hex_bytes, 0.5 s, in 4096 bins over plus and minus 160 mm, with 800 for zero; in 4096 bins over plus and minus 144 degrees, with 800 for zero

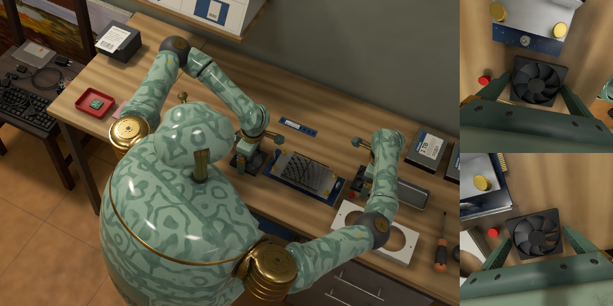R 468 1402 840, 0 100 1, 47 -1 88, 105. L 95 1404 920, -1 100 -1, -47 -1 -88, 105. Base. Camera 1419, 2 83 56, 100 -2 0

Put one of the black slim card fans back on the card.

8008048048028017FE4548007FD8058008008000BE800800800
